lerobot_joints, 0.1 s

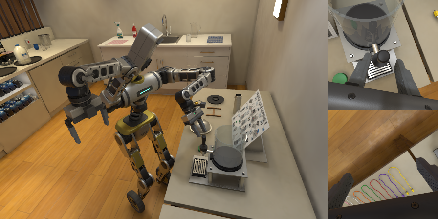R joints 142 -13 97 80 41 103 105, 345 -430 515, 0 0 -100, -10 100 0, 110. L joints 98 22 -91 107 -117 87 86, 495 32 283, 57 0 -82, 1 -100 0, 41. Torso joints 420. Base. Camera 933 -606 941, -62 56 -55, 71 70 -8
{"right_j1.pos": 141.6, "right_j2.pos": -12.9, "right_j3.pos": 97.3, "right_j4.pos": 79.6, "right_j5.pos": 41.1, "right_j6.pos": 103.3, "right_j7.pos": 105.2, "right_grip.pos": 100, "left_j1.pos": 98.3, "left_j2.pos": 22.3, "left_j3.pos": -91.3, "left_j4.pos": 107.3, "left_j5.pos": -116.9, "left_j6.pos": 86.9, "left_j7.pos": 86.5, "left_grip.pos": 37, "t1.pos": 420.2, "forward.pos": 0.0, "left.pos": 0.0, "turn_left.pos": 0.0}

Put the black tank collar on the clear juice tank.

{"right_j1.pos": 141.6, "right_j2.pos": -13.0, "right_j3.pos": 97.3, "right_j4.pos": 79.7, "right_j5.pos": 41.1, "right_j6.pos": 103.2, "right_j7.pos": 105.2, "right_grip.pos": 100, "left_j1.pos": 100.0, "left_j2.pos": 26.9, "left_j3.pos": -89.3, "left_j4.pos": 112.1, "left_j5.pos": -114.2, "left_j6.pos": 89.5, "left_j7.pos": 87.2, "left_grip.pos": 37, "t1.pos": 420.0, "forward.pos": -0.1, "left.pos": 0.0, "turn_left.pos": 0.0}
